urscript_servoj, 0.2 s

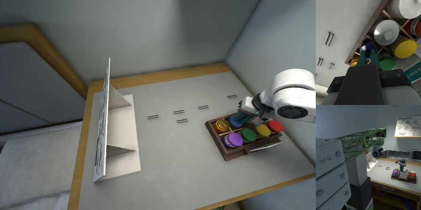R joints 93 93 -115 136 73 -70 86, 629 -226 93, 0 0 -100, -66 -75 0, 16. Torso joints 432. Base. Head -12 58. Camera 510 181 539, 52 -11 -85, -21 -98 0
servoj([1.6275, 1.6316, -2.0142, 2.3818, 1.2820, -1.2239, 1.5084])
rq_move(211)
set_torso([0.432])
set_base([0.000, 0.000, 0.0000])
set_head([-0.2079, 1.0118])

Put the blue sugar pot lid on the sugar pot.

servoj([1.6284, 1.6307, -2.0155, 2.3823, 1.2804, -1.2237, 1.5086])
rq_move(184)
